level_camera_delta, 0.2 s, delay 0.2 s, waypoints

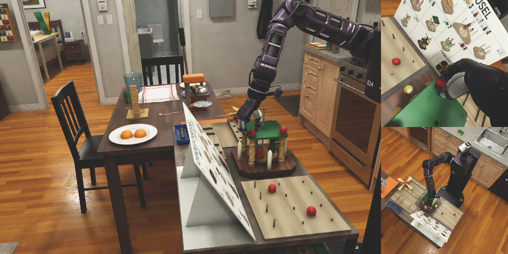R 191 453 961, 25 96 8, -91 26 -31, 19, tips 12 24 104, 19 55 105, 5 56 105, -8 35 49, -18 35 44. Base. Camera 617, -2 40 91, 100 5 0

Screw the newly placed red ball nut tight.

R500501500500559501485t503507498i499497499m500497499r500500500l500500501 B500500500
